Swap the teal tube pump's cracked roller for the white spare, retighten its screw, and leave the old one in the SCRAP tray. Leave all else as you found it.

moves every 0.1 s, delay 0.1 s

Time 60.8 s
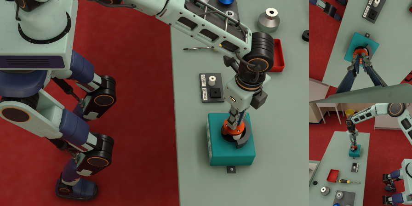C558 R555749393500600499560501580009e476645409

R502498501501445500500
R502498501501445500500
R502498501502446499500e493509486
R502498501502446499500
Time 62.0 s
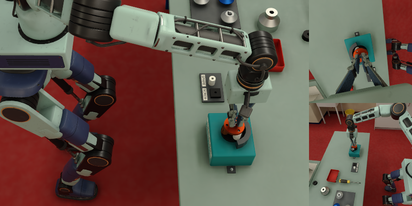C558 R555748393500600500401500485009e470656397

R500500501500469500500
R500500501501489500500
hold
hold
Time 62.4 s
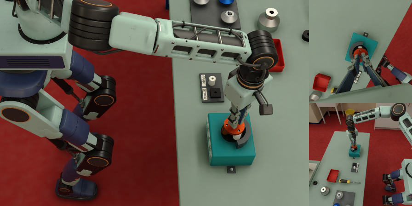C558 R555748393500600500420499440009e470659395

R500493501
R500485502500502500500
R499484507500511499500
R498489514500522500500
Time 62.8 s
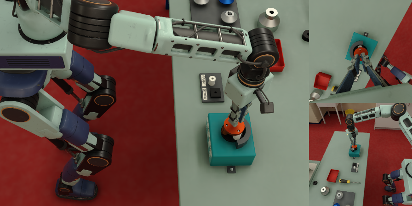C558 R555745394500600500419500441009e469657395

R496495523500535500500
R496499531500546500500e501480514
R494501534500551501500e503480516
R494502535500553501500e504480519
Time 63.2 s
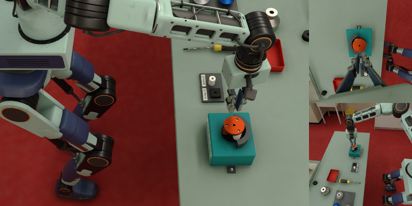C558 R554742404501600500401501487009e469650400

R495502536499553500500e504480521
R495502536499554500500
R494501535500554500500
R495503534500552500500
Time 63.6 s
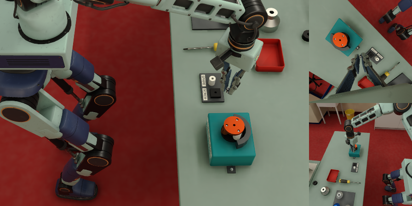C558 R552743420500600499422501562009e471640409

R495513533500550500500
R496525529500544500500e512497518
R497537521500532500500e516507510
R498543511500518500500e518515503
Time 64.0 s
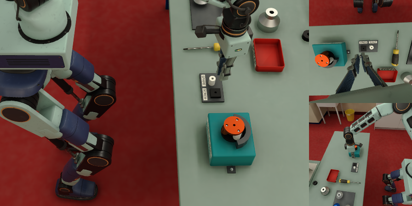C558 R550749434500600500484500599009e475635420

R499536504500508499500
R499524501
R499510500
hold
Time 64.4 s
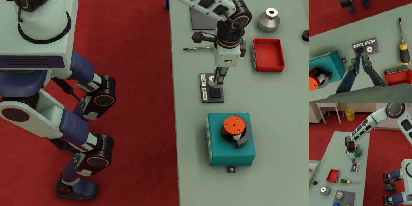C558 R549765437500600500501500600009e481641421

hold
hold
R501500500
hold
hold
